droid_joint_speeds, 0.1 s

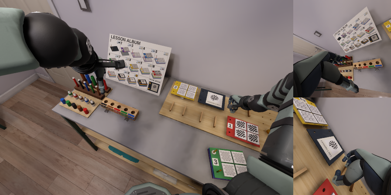R joints 134 37 -38 100 -21 13 -22, 436 -549 870, 3 -2 -100, 91 -42 3, 19, tips 14 18 90, 14 62 91, 5 37 62, -8 33 55. L joints 158 13 53 110 53 -19 3, 476 60 1152, 0 0 -100, -100 0 0, 81, tips 13 10 103, 18 -89 104, 3 -89 105, -11 -90 102. Torso joints 730. Base. Camera 129 -18 1458, 62 -13 -77, -21 -98 0

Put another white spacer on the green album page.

[-0.50, 0.17, 0.44, -0.87, 0.56, -0.26, 0.78, 0.77, 0.000, 0.000, 0.000, 0.000, 0.000, 0.000, 0.000, 0.000, 0.000, 0.000, 0.000, 0.000, 0.00, 0.00, 0.00, 0.00, 0.00, 0.00, 0.00, 0.00, 0.000, 0.000, 0.000, 0.000, 0.000, 0.000, 0.000, 0.000, 0.000, 0.000, 0.000, 0.000, 0.000, 0.000, 0.000, 0.00]
